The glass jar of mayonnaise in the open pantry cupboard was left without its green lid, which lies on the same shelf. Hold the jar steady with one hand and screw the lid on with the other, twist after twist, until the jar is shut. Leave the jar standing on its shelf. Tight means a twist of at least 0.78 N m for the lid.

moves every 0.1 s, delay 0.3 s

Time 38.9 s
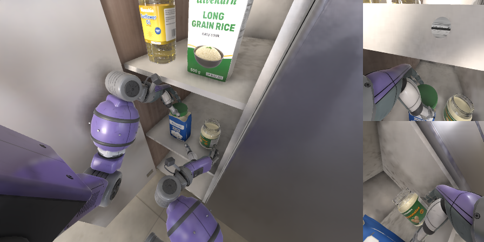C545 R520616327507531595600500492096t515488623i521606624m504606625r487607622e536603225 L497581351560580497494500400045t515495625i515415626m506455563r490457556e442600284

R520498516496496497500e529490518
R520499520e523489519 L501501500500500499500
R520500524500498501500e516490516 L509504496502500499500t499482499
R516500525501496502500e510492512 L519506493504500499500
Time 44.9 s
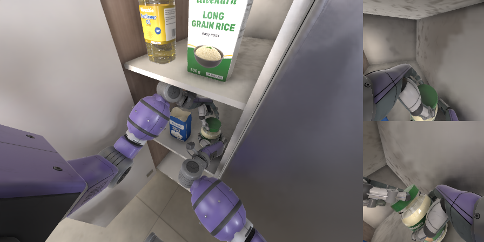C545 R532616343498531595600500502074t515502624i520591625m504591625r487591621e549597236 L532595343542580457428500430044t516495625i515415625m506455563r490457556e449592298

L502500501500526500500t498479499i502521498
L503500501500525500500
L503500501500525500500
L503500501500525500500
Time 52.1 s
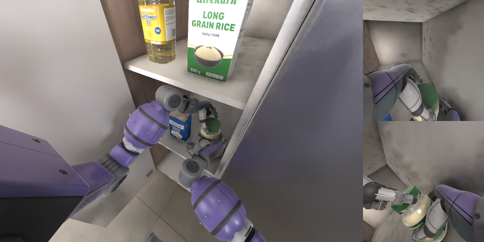C545 R532616343497531595600500503074t515502624i521591625m504591625r487591622e549597236 L531596343554582480458505409055t515501624i515406626m506457574r490460566e447598288

L500501499497484499500i500504500
L500501500498491499500t500495500i500504500
Lt500495500i500504500
L500500500t500499500i500504500
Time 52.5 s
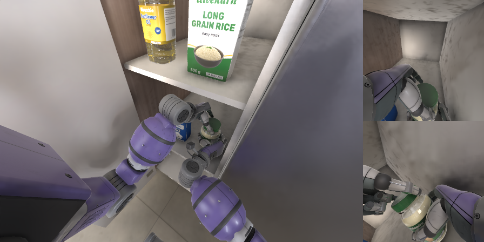C545 R532616343497531595600500503074t515502624i521591625m504591625r487591622e549597236 L531597343560580495491501400048t515496624i515409626m506457574r490460566e454603280

Lt500495500
L500500500500501500500t501487500i501511500m500500498r500500498
L500500501500508500500t501475499i501521499m500500497r500500497
L500500502500515500500t502468496i503530496m500500497
L501500503500519500500m500500497r500500497
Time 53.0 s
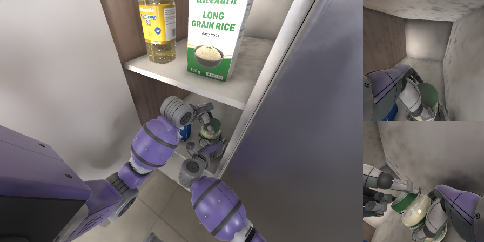C545 R532616343497531595600500503074t515502624i521591625m504591625r487591622e549597236 L531597343560580496493500400045t515494624i515413625m506457574r490460566e455603279

L501500503500520500500t501468495i503531495m500500497r500500497
L501500503500521500500m500500497
L501500503500521500500m500500497r500500497
L501500503500520500500
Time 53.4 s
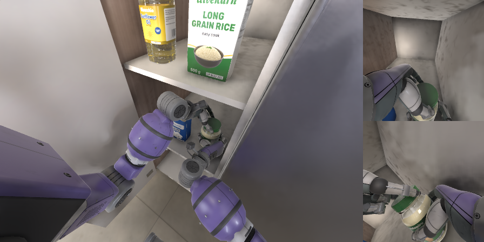C545 R532616343498531595600500503074t515502624i521591625m504591625r487591622e549597236 L531597343556580480466500406042t516493625i515414625m506457569r490460561e450600285

L501500502500520500500m500500497r500499497
L502500502500520500500
L502500502500520500500m500500497r500499498
L502500502500520500500
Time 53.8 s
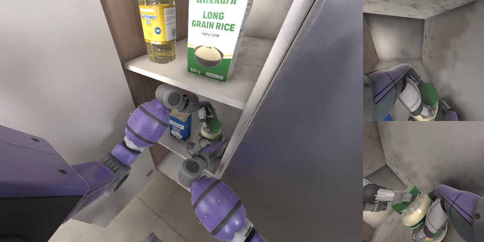C545 R532616343498531595600500503074t515502624i521591625m504591625r487591622e549597236 L531597343549580466443500418042t516493625i515414625m506456566r490459558e447595293

L502500502500520500500
Rr501493500 L502500501500520500500t500468495m500499499r500499499
L502500501500520500500
L502500501500517500500
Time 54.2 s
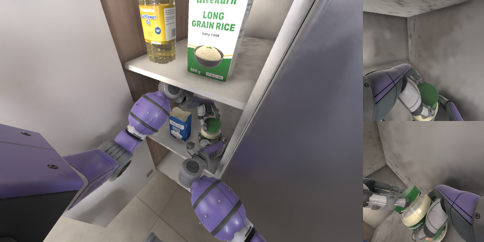C545 R532616343498531595600500503074t515502624i521591625m504591625r487591622e549597236 L532597344536580452420500440042t516493625i515414625m506456563r490458556e449590301

L502500501500514500500
L502500501500513500500
L502500500500512500500
L501500500500512500500
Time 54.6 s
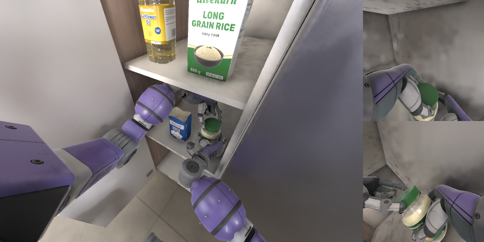C545 R532616343498531595600500502074t515502624i521591625m504591625r487591622e549597236 L532597344524580445408500460043t516493625i514414625m506456563r490457556e454584307

L501500500500513500500t497468495
L501500500500513500500
L502500500500513501500
L501500500500511501500t494468495
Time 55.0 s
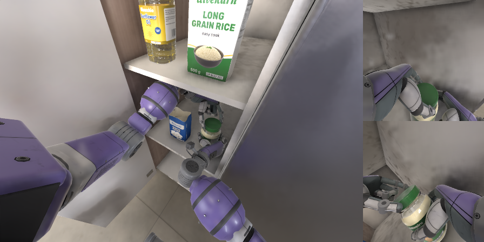C545 R532616343499531595600500501074t516502625i521591625m504591625r487591622e548597236 L532597344516580442404501473043t518493625i513414625m506456563r490457556e458580311

L501500499500508501500
Rt498549490r501493500 L500500499500506500500t492468494i506531496
L500500499499506500500
L500500500499507501500t491468494i506532496
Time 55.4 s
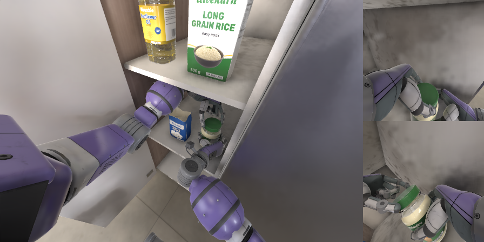C545 R532616343499532595600500501074t517502625i521591625m504591625r487591622e548597236 L532597344509580441401501485043t520493625i512413625m506456563r490457556e462576313

L500500500500507501500
L501500499500507501500t489469494
L500500499500507500500
Rt497549490r501493500 L500500499500507500500
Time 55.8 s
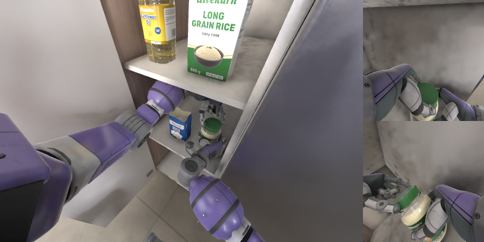C545 R532616343500532595600500500074t517502625i520591625m504591625r487590622e548597236 L532597344506580440400501491043t520492625i513413625m506456563r490457556e464574314

L500500499500507501500
R500500500500500500500 L500500500500499500500t487469494
hold
Rt496549490
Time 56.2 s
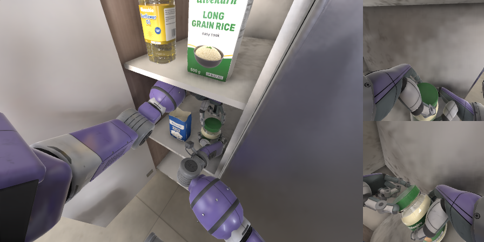C545 R532616343500532595600500500074t517502625i520591625m504591625r487590622e548597237 L532597344503580440400501496043t520492625i512413625m506456563r490457556e466573315

hold
L501500500500503500500
Rt497538495i500478499m501489499r501494500 Lt493476497i504525498
Rt499513500i500493500m500496500r500498500 L500500500500501500500t497492499i502508500
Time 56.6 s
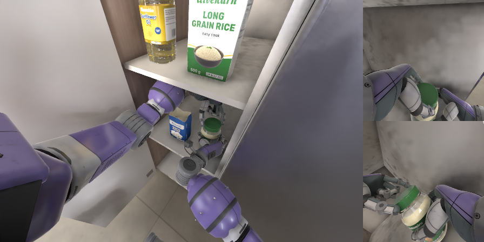C545 R532616343502532595600500497074t515502624i521591625m504591625r488591621e546597237 L532597344506580440400501491043t517493625i514413625m506456563r490457556e464574314

Rt500499500i500501500m500501500r500501500 L500500500500499500500t500501500i500499500
Rt500499500i500501500m500501500r500501500 L500500500500498500500
Rt500499500i500502500m500502500r500502500 L500500500500499500500t499501500i500498500
Rt500499500i500502500m500502500r500503500 L500499500500499500500t499501500i500497500
Rt500495500i500505500m500505500r500506500e506497503 L500498501500498500500t499505500i500494500m500500502r500501502
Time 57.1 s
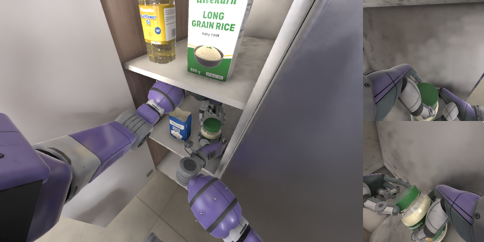C545 R532616343502532595600500498078t516500624i521593625m504592625r487592621e547597237 L532597344507580440401501490046t518495624i513412625m506456563r490457556e464575314

R501500501t500490499i500507501m500510500r500509500 L500496501500498500500t498510500i501489500m500501506r500501505
Rt500489498i500507500m500511500r500511500e507495505 L500493499500497499500t497510499i501492500m500500506r500502506
Rt500494499i500507499r500508500 L501492490498495498500t498505500m500500506r500502506
R501499499e507495505 L502493479496492496500t499500500i501500500m500500506r500501505
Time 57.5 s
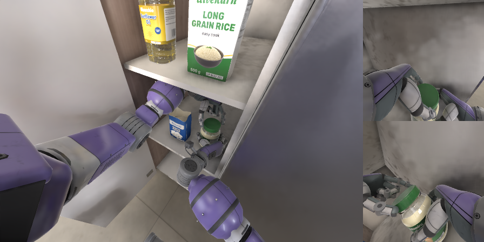C545 R532615343500532595600500500090t516493624i521599625m504598625r487599621e549596238 L532596344509580441401501486056t517502625i514405625m506456565r490458558e463576313

R499498494497502499500e507495505 L501494469494489494500
R495495487495504498500e505496505 L498493463493485493500r500500502
R487494478494505498500e499501500 L494493461493482492500m500500501
R482494472495505498500e493505495 L490494463493482492500r500500501
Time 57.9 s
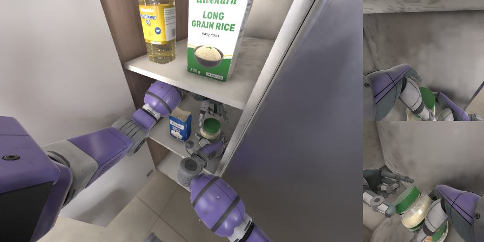C545 R533615343501532595600500499096t516487623i521605624m504606625r487607621e551594239 L533593338517578439403504478063t514507624i515401625m506456572r490460564e457583308

R475496468e489508490 L487495464493481492500
R472497468500501499500e488509489 L485496466493481493500
R471499468502500500500e485511485 L483496469493482494500
R472500470504501501500e480514480 L482497471494483494500
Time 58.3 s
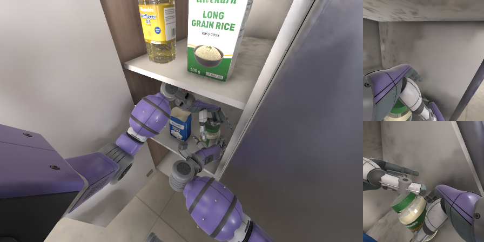C545 R527613333508539592600497493096t516487623i521605624m504606625r487607621e549595238 L531590323541569440412511453062t514506624i515401625m506456574r490460566e445597290

R478502475505502502500e479513480 L485497477495486495500
R483503480506503503500e481511482 L488498483496489497500
R491503489e488506489 L493498491
L498500497499499499500
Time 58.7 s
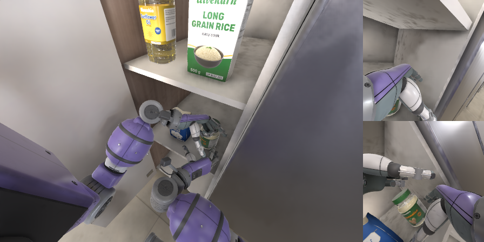C545 R515613319509535593600498492096t516487623i521605624m504606625r487607621e542601231 L524588309563558449430513430062t514506624i515401625m506456574r490460566e436604269

hold
L500501500500500500500
hold
L500500500
